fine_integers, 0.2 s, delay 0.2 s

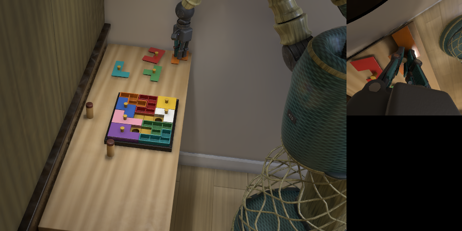R 405 -685 28, 1 0 -100, -38 93 0, 11. Camera 1086 1117 1291, -27 -71 -65, -95 29 7
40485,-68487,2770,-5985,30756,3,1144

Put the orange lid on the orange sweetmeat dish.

40721,-68255,4653,-6250,30703,23,0
